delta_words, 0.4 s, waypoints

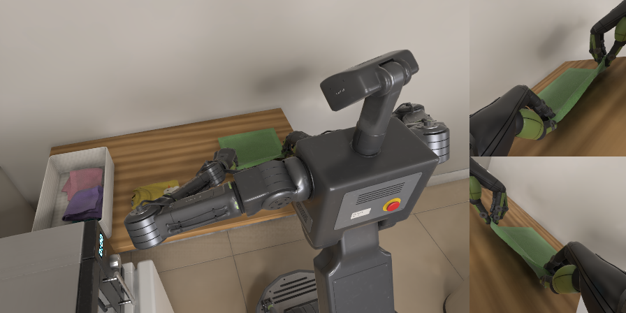R 164 918 931, -35 92 19, -62 -38 69, 0, tips 16 40 125, 21 53 126, 3 50 126, -12 47 121, -27 49 109. L -33 919 870, 18 92 36, -11 38 -92, 0, tips 17 -38 125, 21 -53 126, 4 -53 126, -12 -47 122, -28 -49 109. Base. Camera 1863, -2 71 71, 100 3 0

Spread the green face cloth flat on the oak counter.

R right 10 down 21 near 31 ccw 1 tipleft 1 open 1t502524490i499485494m501492496r500500500l500501500 L right 10 down 22 near 31 tipaway 1 cw 1 close 1t501476490i498515494m500507496r500500500l500500500 B500500500
